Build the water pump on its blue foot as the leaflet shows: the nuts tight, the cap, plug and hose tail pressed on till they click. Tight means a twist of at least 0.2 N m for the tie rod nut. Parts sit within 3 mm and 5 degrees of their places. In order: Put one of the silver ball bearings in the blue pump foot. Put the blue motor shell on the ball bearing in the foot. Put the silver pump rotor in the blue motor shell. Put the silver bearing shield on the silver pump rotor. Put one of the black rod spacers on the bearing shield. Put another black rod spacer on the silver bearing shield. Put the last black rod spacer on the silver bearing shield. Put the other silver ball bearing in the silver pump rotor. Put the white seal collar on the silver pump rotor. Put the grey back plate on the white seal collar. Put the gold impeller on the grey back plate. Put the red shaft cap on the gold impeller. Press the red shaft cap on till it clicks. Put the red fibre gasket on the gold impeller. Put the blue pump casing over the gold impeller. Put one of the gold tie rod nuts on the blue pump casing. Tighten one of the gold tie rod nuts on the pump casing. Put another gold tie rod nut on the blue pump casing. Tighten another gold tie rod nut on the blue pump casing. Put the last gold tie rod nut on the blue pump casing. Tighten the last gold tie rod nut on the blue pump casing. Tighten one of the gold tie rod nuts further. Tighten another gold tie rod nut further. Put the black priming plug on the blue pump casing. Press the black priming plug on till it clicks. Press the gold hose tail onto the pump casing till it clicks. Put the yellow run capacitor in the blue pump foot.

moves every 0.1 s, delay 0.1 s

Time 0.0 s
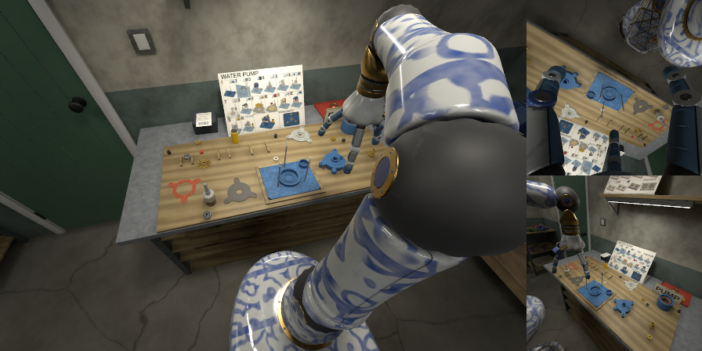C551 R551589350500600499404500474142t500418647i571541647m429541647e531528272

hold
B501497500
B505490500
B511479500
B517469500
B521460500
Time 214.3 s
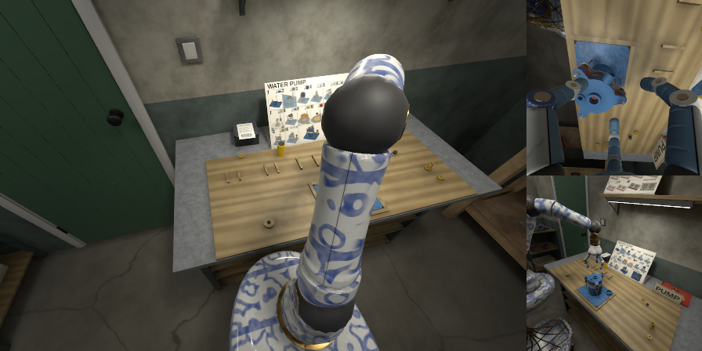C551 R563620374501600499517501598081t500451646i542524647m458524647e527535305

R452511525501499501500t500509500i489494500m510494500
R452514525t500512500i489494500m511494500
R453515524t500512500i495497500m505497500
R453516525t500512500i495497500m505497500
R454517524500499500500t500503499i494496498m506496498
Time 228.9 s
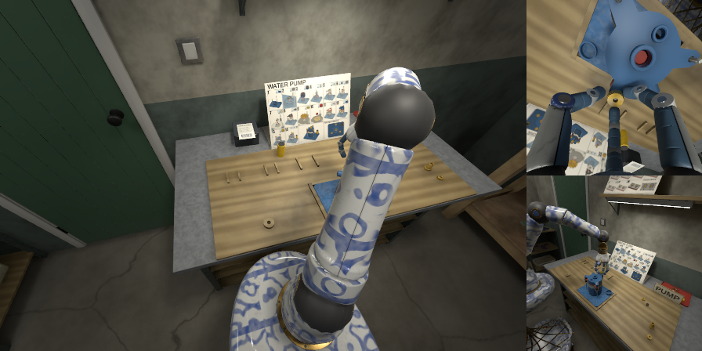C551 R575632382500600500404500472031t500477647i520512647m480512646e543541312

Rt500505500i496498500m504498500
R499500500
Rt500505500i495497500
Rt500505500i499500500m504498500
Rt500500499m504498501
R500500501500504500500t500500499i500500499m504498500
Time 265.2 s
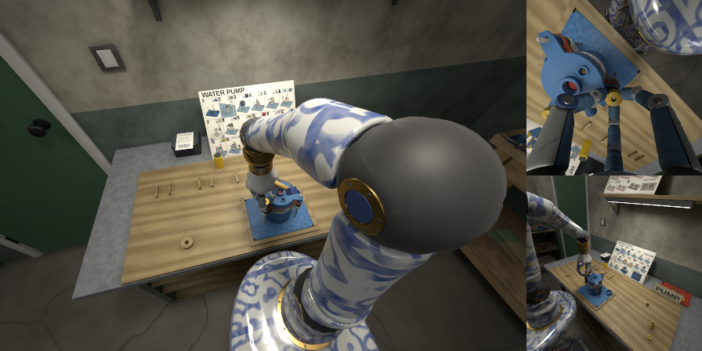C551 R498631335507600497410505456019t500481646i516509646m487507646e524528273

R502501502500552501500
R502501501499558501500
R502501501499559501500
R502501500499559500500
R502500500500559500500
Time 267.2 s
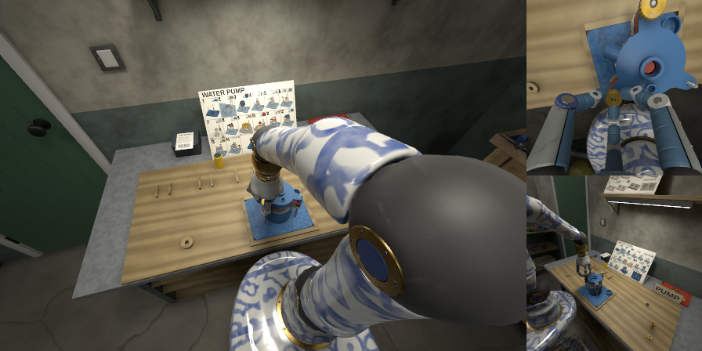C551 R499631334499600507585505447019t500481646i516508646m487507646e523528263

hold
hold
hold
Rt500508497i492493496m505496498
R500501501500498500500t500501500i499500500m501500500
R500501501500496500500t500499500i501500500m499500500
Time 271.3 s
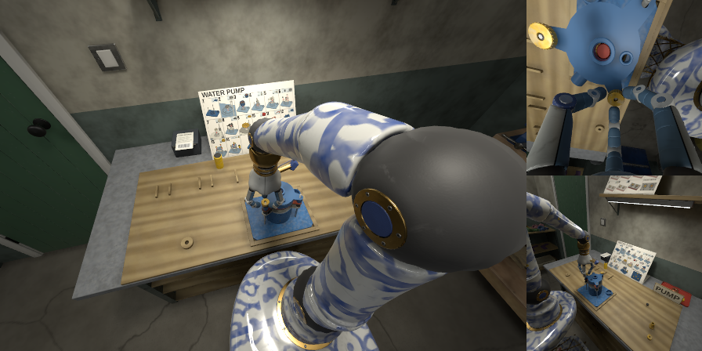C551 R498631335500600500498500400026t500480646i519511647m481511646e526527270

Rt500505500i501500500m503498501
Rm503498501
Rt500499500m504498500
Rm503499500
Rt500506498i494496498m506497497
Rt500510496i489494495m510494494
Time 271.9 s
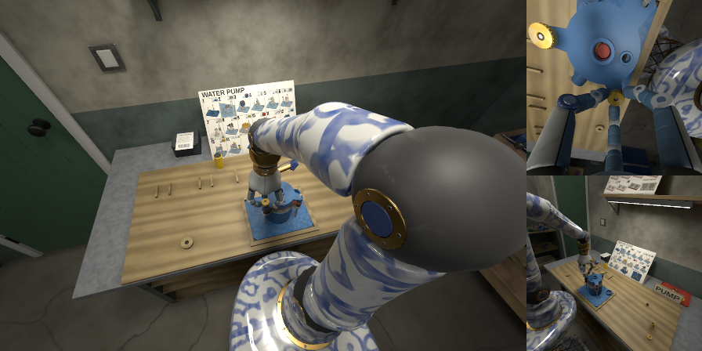C551 R498631335500600500498500400023t500482647i520511647m485509647e526527270

R500500500500504500500
R501500500500524500500t500509496i489494495m511494494
R501499500500545500500
R501499500500554500500t500509496
R501500500500557501500t500511495i487494494m512493493
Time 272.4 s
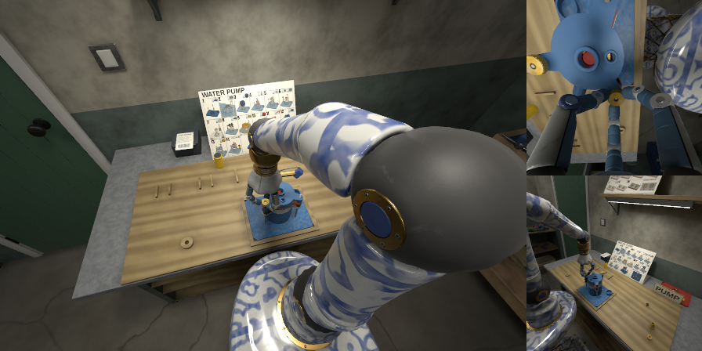C551 R498631335500600500455500411019t500484647i519510646m486508646e526527269

R501500500500556501500t500512495i485493493m513493493
R501499500499557501500t500512494m514492492
R501499499499557501500
R500499499500557500500
R500499499500557500500
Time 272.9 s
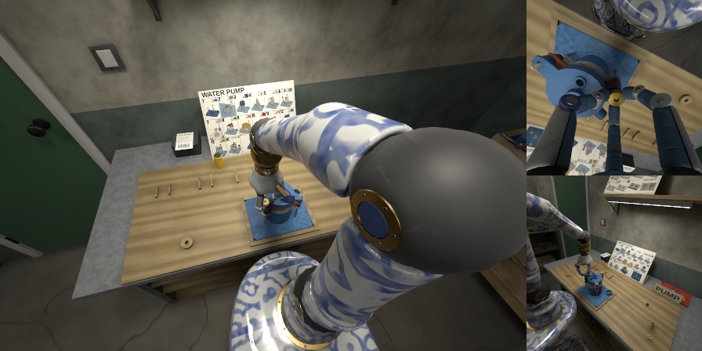C551 R499631335500600500400500495019t500484646i519510646m486508646e525527269

R500499499500557501500
R500499499500557501500
R499499499500557501500
R499499499500557501500
R499499500500557501500
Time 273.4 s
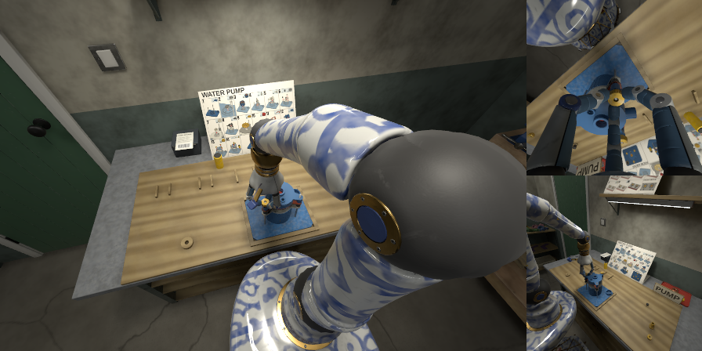C551 R499631334500600500447500585019t500484646i518510646m486507646e525527269

R499499500500556501500
R499499500500557501500
R498499500500557501500i485493492m514494492
R498499501500556500500
R499499501500557500500
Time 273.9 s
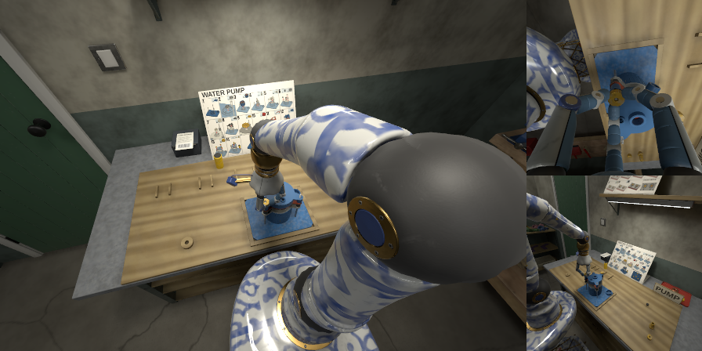C551 R499631334500600500548500588019t500484646i518510646m486508646e524527268

R499499501500557501500
R499499501500557501500
R499499502500557500500
R499499502500557500500
R500499502501557501500
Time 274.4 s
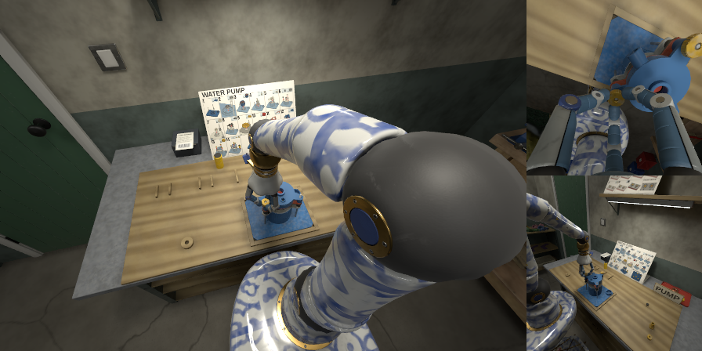C551 R498631334500600499600500500019t500485646i518510646m486508646e524527268

R500499502501557501500
R500499501500553500500
R501499501500533500500
R501499501500512500500
R501499500
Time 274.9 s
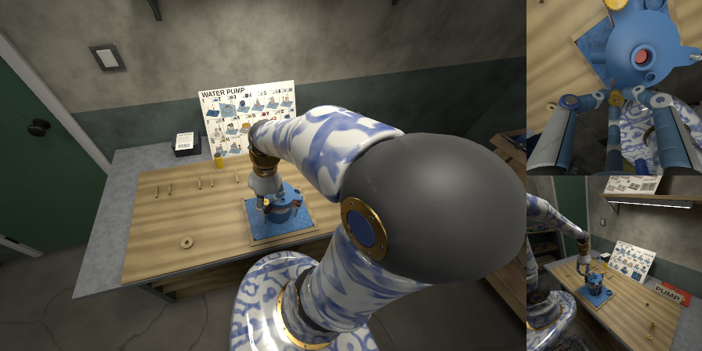C551 R498631334500600500568500427019t500485646i518511646m486508646e523527268

hold
Rt500509496i488494495m511495495
Rt500503499i496498499m504498499
R501499500500498500500t500499500i501500500m499500500
R501499500500496500500t500499500i501501500m499501500
R501500500500491500500t500498499i501501499m499501499
R501500500500473499500t500498499i502501499m498501499
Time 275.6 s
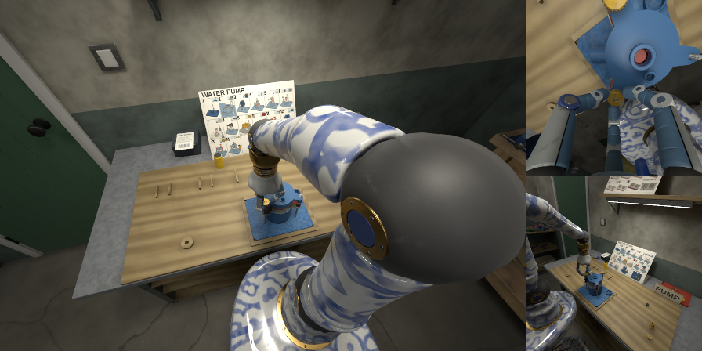C551 R498631334499600500570500428023t500482647i520511647m484508647e523527268

R501500500500455499500t500497500i503502500m497502500
R501499500500446500500t500498500i502501500m498502500
R501499499500444500500t500498500i499500500m498502500
R501500499500444500500t500497500i498499500
R501500500500444500500
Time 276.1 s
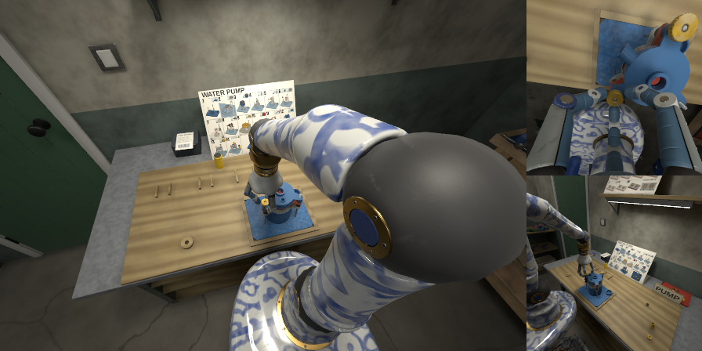C551 R498631334500600500600500499029t500479646i522513646m482511646e524527268

R501500500500444499500i499499501m499501501
R501500500501445499500i500500501
R501500501500444500500
R501500501500444500500
R500500501500444499500
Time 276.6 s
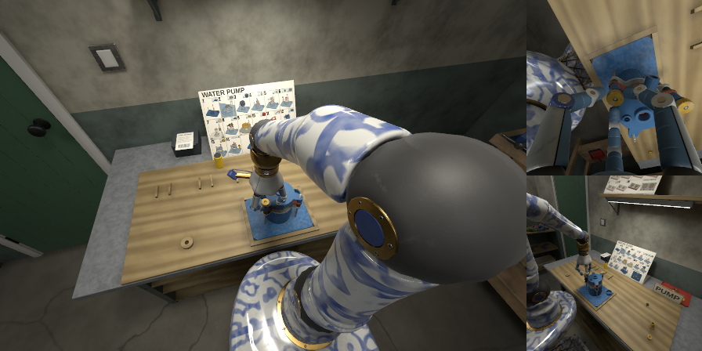C551 R499631334500600500551500586031t500477646i520512647m480512647e524527268

R500499501500444499500
R500500501500444500500
R501500501500444500500
R500500501500444499500
R499500501500445499500
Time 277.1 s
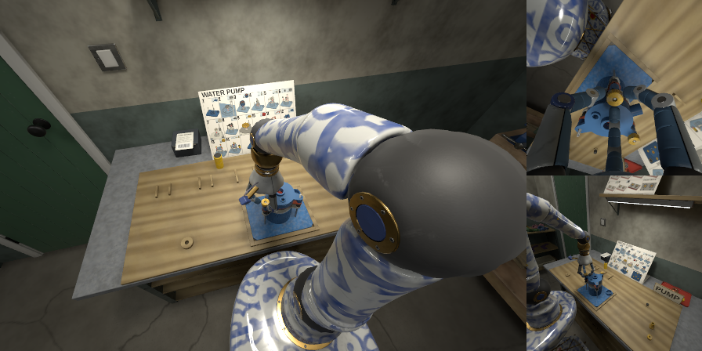C551 R499631334500600500450500587031t500477646i520512647m480512647e525527269

R499500501500444500500
R500499501501444500500
R499499501501444500500
R499500500500444499500
R499500500500444499500
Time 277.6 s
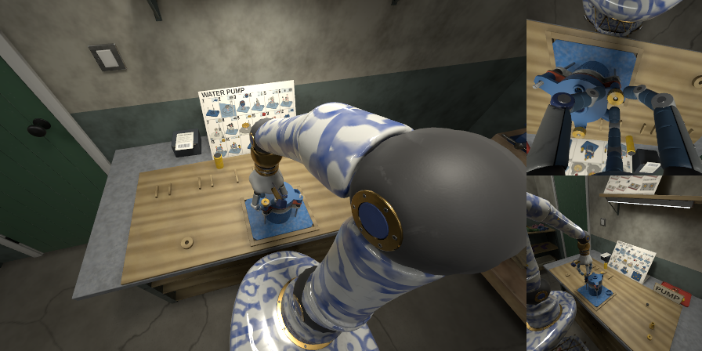C551 R498631335500600500400500500031t500477646i520512647m480512647e525527269

R499500500500444500500
R499500499500444500500
R499500499501444499500
R499499499501444499500
R500499499500448500500
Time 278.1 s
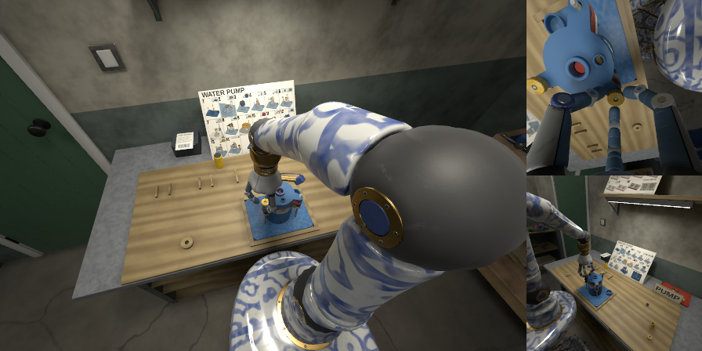C551 R498631335500600500450500413031t500477646i520512647m480512647e526527270

R500500500500467500500
hold
hold
hold
Rt500502501i497498500m503498500
Rt500504501i495497500m505497500
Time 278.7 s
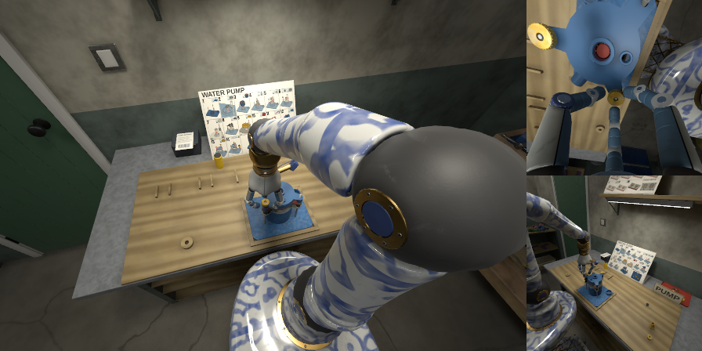C551 R498631335500600500498500400031t500477646i520512647m480512647e526527270

Rt500505500m505497500
Rt500506499i500500499m505497499
Rt500506499m505497499
Rt500503500m501499500
Rt500503498i491495497m505496497
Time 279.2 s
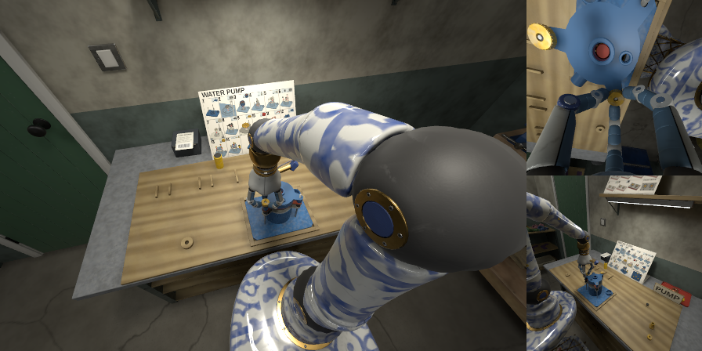C551 R498631335500600500497500400022t500483647i520512647m485509647e526527270

Rt500506497i486492495m509494495
R500500500500504500500t500508496i486492494m511493494
R500500501500523500500
R501500501500544500500
R501499501500554501500t500508496i487493494m512494494
R501499501500557501500t500510495i485492493m513493493
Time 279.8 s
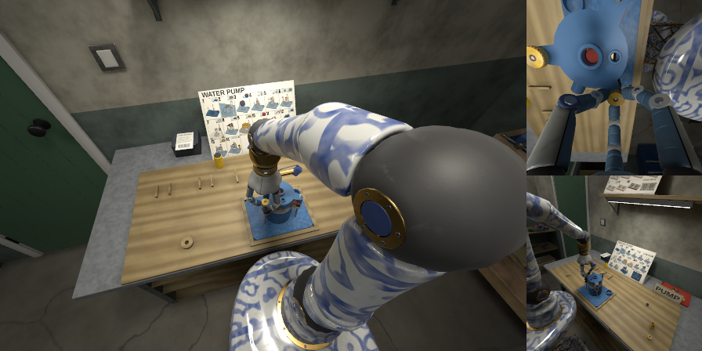C551 R498631335500600500465500406020t500483646i518510647m486508647e526527270

R501500501500557501500t500511495i484491492m514492492
R501500500500556500500i483491492m515491492
R501499500499556500500t500511495
R501499500499556501500m515492492
R501500500500557501500
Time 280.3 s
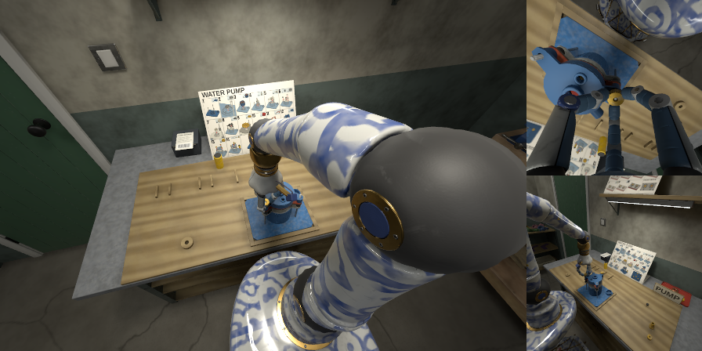C551 R498631335501600500401501485019t500483646i517510647m486508646e525527270

R501500499500557500500
R500499499500556500500
R500500499500556501500
R500500499500557501500
R500499499500556501500
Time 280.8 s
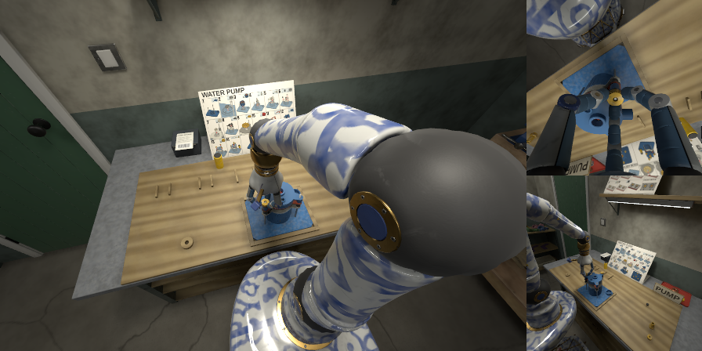C551 R499631335500600500439500579019t500483646i517510647m486508646e525527269

R500500499500556501500
R499500499500557500500
R499499500499557500500
R499500500500556501500
R499500500500556501500
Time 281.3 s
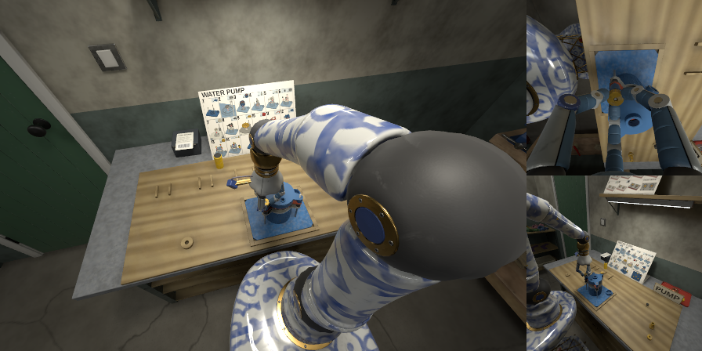C551 R499631334501600499539500592019t500483646i517510647m486508647e524527269

R499499500500556501500
R499500500500556500500
R499500500500557500500
R499500501500557501500
R499500501500556501500
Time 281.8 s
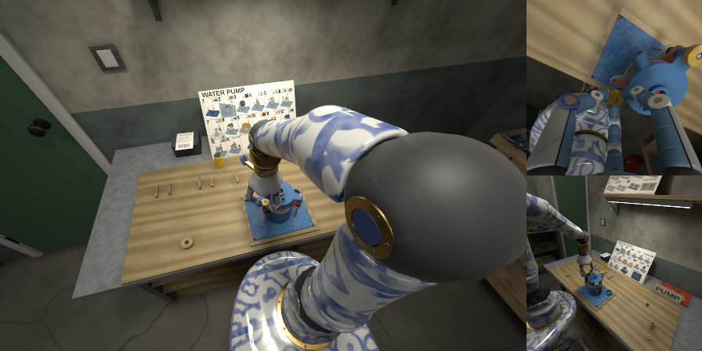C551 R498631334500600500599500511019t500483646i517510647m486508647e524527268

R499500501500556500500
R499500501500553500500
R500499501500533500500
R500499501500512500500
R500500501500502500500t500510495i487492493m513494493
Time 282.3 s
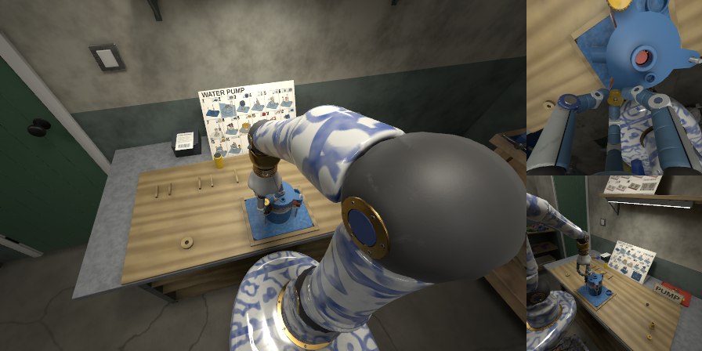C551 R498631334500600500570500429019t500483646i517510647m486508647e523527268

Rt500511495i485491493m515493492
Rt500509496i488493494m512494494
Rt500503499i496497498m504498498
R500500500500499500500t500499500i501500500m499500500
R500500500500497500500t500498500i501501500
R500500500500491500500t500498500i501501500m499501500
R501500500500473500500t500498500i502501500m498501500
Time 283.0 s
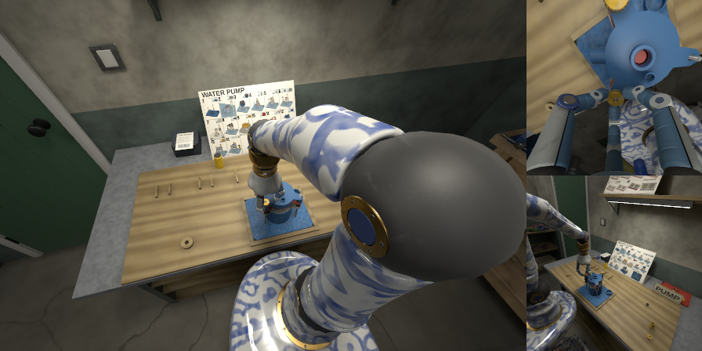C551 R498631334500600500571500430023t500482647i519512647m484509647e523527268

R501500500500455500500t500496500i504501500m495503500
R501500499500446500500t500496500i503501499
R501500499500444500500i500500499
R501499500500444500500
R501499500500444499500
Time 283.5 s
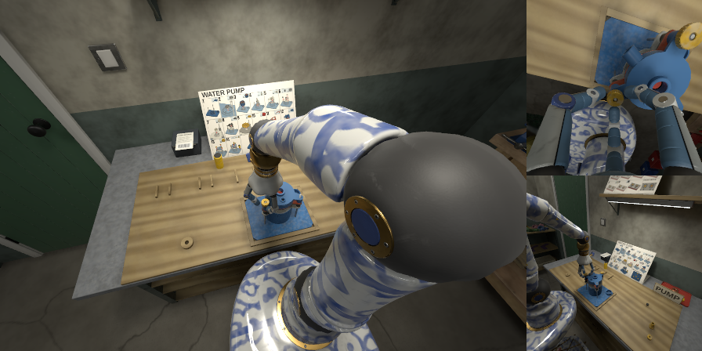C551 R498631334500600500600500510031t500477647i521512646m480512647e524527268

R501500500500444499500
R501500500500444500500
R501500501500444500500
R501500501500444500500
R501500501500444499500
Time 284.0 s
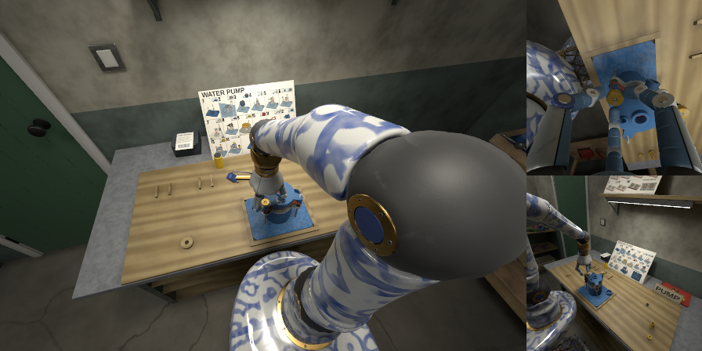C551 R499631334500600500541500591031t500477647i521512646m479512647e524527269

R501500501501444499500
R500500501500444500500
R500499501500444500500
R500500501500444499500
R499500501500443499500
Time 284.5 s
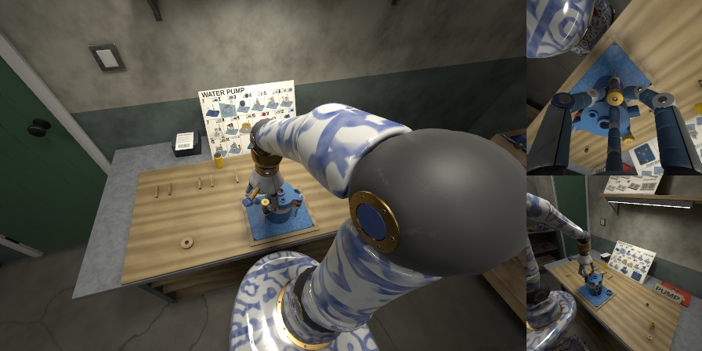C551 R499631335500600500441500581031t500477647i521512646m479512647e525527269

R499500501500444500500
R499500501500444500500
R499499500501444500500
R499499500501444499500
R499500500500445499500
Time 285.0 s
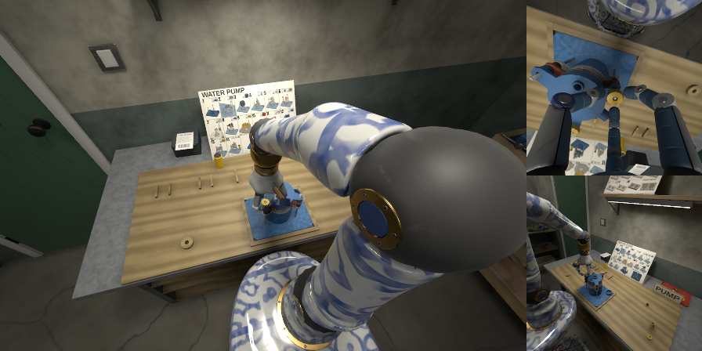C551 R498631335500600500401500489031t500477647i521512646m479512647e525527270

R499500500500445499500
R499500500500444500500
R499500499500444500500
R499500499501444500500
R500500499501448500500
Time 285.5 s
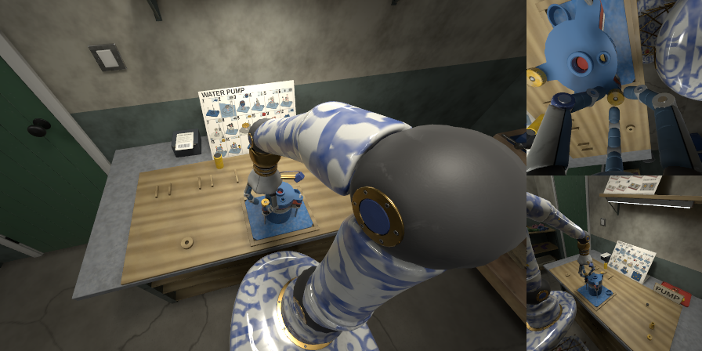C551 R498631335500600500460500408031t500477647i521512646m479512647e526527270

R500499499500467500500
R500500500500488499500
hold
R500500500500500500500
hold
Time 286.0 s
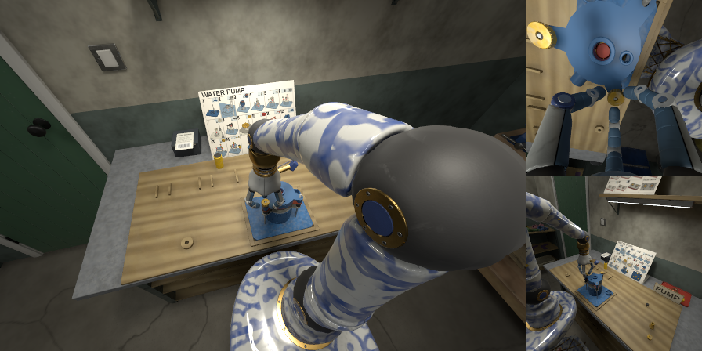C551 R498631335500600500499500400031t500477647i521512646m479512647e526527270

hold
Rt500503500i498499500m503498499
Rt500505500i496497500m505497499
Rt500505500
Rt500505500i500499500m504498500
Rt500505500i501500500m504498500
